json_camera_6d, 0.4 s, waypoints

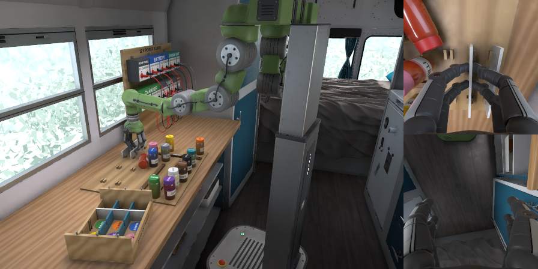R 476 -202 1790, 0 93 36, -86 -19 47, 126, tips 18 -74 147, 18 74 147, -18 74 147, -18 -74 147. L -327 69 1427, 0 93 36, -96 -10 25, 0, tips 18 7 146, 18 -8 146, -18 -8 146, -18 7 146. Base. Camera 634, 0 -93 -37
{"right": {"position": [0.476, -0.202, 1.790], "rotation": [-0.502, 0.311, -0.807, -0.865, -0.185, 0.467], "gripper": 0.126, "thumb": [0.018, -0.074, 0.147], "index": [0.018, 0.074, 0.147], "middle": [-0.018, 0.074, 0.147], "ring": [-0.018, -0.074, 0.147]}, "left": {"position": [-0.327, 0.069, 1.427], "rotation": [-0.271, 0.349, -0.897, -0.963, -0.102, 0.251], "gripper": 0.000, "thumb": [0.018, 0.007, 0.146], "index": [0.018, -0.008, 0.146], "middle": [-0.018, -0.008, 0.146], "ring": [-0.018, 0.007, 0.146]}, "base": [0.000, 0.000, 0.000]}

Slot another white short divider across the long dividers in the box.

{"right": {"position": [0.476, -0.202, 1.790], "rotation": [-0.502, 0.311, -0.807, -0.865, -0.185, 0.467], "gripper": 0.126, "thumb": [0.018, -0.074, 0.147], "index": [0.018, 0.074, 0.147], "middle": [-0.018, 0.074, 0.147], "ring": [-0.018, -0.074, 0.147]}, "left": {"position": [-0.325, 0.027, 1.392], "rotation": [-0.234, 0.351, -0.907, -0.972, -0.090, 0.216], "gripper": 0.000, "thumb": [0.018, -0.008, 0.138], "index": [0.018, 0.015, 0.133], "middle": [-0.018, 0.017, 0.132], "ring": [-0.018, -0.016, 0.133]}, "base": [0.000, 0.000, 0.000]}
